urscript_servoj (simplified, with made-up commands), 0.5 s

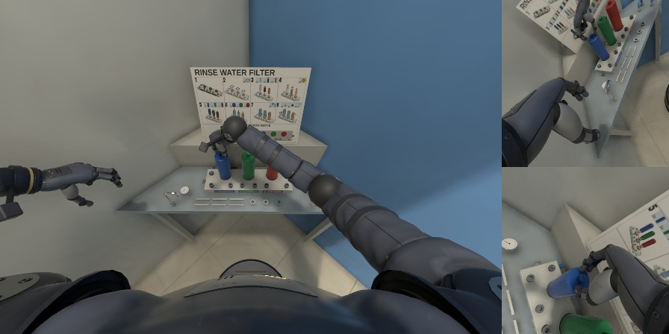R joints 49 -1 -57 78 29 -71 19, 567 126 204, 0 0 -100, 77 64 0, 33, tips 15 25 124, 23 69 125, 7 77 126, -10 41 64, -21 39 57. L joints 29 116 -61 119 139 -28 -63, 347 444 282, 1 0 -100, -79 62 0, 68, tips 15 -5 124, 24 -89 126, 6 -88 125, -10 -40 66, -22 -39 60. Torso joints 886. Base. Head 0 55. Camera 123 2 736, 57 0 -82, 0 -100 0
right: servoj([0.8564, -0.0119, -0.9879, 1.3599, 0.5056, -1.2363, 0.3339])
right: rq_move(167)
right: set_thumb([0.015, 0.025, 0.124])
right: set_index([0.023, 0.069, 0.125])
right: set_middle([0.007, 0.077, 0.126])
right: set_ring([-0.010, 0.041, 0.064])
right: set_little([-0.021, 0.039, 0.057])
left: servoj([0.5129, 2.0180, -1.0581, 2.0697, 2.4271, -0.4929, -1.1013])
left: rq_move(74)
left: set_thumb([0.015, -0.005, 0.124])
left: set_index([0.024, -0.089, 0.126])
left: set_middle([0.006, -0.088, 0.125])
left: set_ring([-0.010, -0.040, 0.066])
left: set_little([-0.022, -0.039, 0.060])
set_torso([0.886])
set_base([0.000, 0.000, 0.0000])
set_head([-0.0005, 0.9599])

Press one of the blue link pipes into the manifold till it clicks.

right: servoj([0.8559, -0.0109, -0.9874, 1.3614, 0.5060, -1.2363, 0.3340])
right: rq_move(180)
right: set_middle([0.007, 0.069, 0.125])
right: set_ring([-0.010, 0.040, 0.066])
right: set_little([-0.021, 0.039, 0.059])
left: servoj([0.5125, 2.0185, -1.0580, 2.0707, 2.4267, -0.4921, -1.1007])
left: set_index([0.024, -0.088, 0.126])
left: set_middle([0.006, -0.089, 0.125])
left: set_ring([-0.010, -0.040, 0.065])
left: set_little([-0.021, -0.039, 0.059])
set_base([0.000, 0.000, -0.0003])
